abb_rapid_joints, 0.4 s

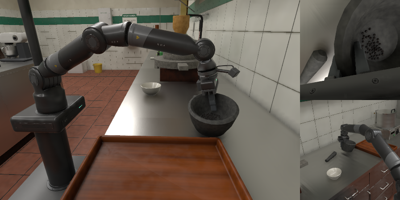R joints 22 58 17 45 -13 63 11, 857 -211 937, 28 -1 -96, -35 -93 -9, 18. Camera 649 -848 1219, -6 92 -37, 100 6 -2
MoveAbsJ [22.1,58.0,17.4,44.7,-12.8,62.9,10.6], vmax, fine, tool0;
g_MoveTo 17.9;

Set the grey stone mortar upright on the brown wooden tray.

MoveAbsJ [30.2,57.7,27.6,45.1,-1.7,62.5,6.5], vmax, fine, tool0;
g_MoveTo 1.4;
